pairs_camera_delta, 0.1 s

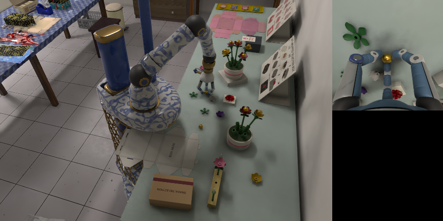R 252 -122 1621, 2 75 66, 95 -23 23, 27, tips 0 -22 147, 18 11 146, -19 10 147. Base. Camera 1085, -5 -71 -70

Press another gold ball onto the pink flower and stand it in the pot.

position x=+0 y=+0 z=+0 grip=+4 thumb thumb_x=+0 thumb_y=-1 thumb_z=+0 index index_x=+2 index_y=+1 index_z=+0 middle middle_x=-2 middle_y=+1 middle_z=+0 | base forward=+0 left=+0 turn_left=+0.0
